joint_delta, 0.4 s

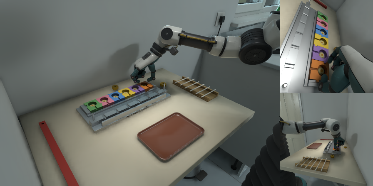R joints 27 25 69 42 -66 -35, 557 -383 37, 0 -1 -100, 92 40 0, 20, tips 17 23 107, 17 72 108, 6 44 73, -10 41 63, -21 39 58. Torso joints 426. Base. Camera 508 326 425, 8 -84 -53, -99 -10 2

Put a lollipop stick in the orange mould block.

R500516562501450541499t500501499i500499500m500500501r500499502l500500502 B500500500
